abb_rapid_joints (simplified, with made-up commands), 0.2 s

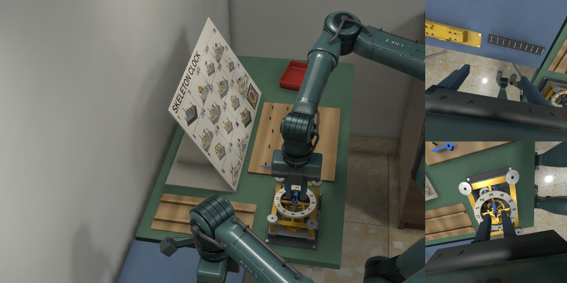R joints 101 20 -104 103 -82 78 -10, 408 -29 92, -1 0 -100, -100 -3 1, 23. L joints 98 51 -88 85 94 -98 34, 515 307 173, 0 0 -100, 0 -100 0, 110. Torso joints 335. Base. Camera 323 913 1139, 21 -70 -68, -97 -22 -7
T_ROB_R: MoveAbsJ [100.7,19.8,-103.9,102.9,-82.0,78.1,-10.5], v10, fine, tool0;
T_ROB_R: g_MoveTo 22.8;
T_ROB_L: MoveAbsJ [97.6,51.1,-88.4,85.0,94.1,-97.8,34.3], v10, fine, tool0;
T_ROB_L: g_MoveTo 110.0;
Set_torso [334.9];
Set_base [0.0,0.0,0.0];

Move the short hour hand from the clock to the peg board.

T_ROB_R: MoveAbsJ [99.7,19.5,-104.5,102.6,-83.0,77.3,-10.5], v20, fine, tool0;
Set_base [-0.2,0.0,0.0];
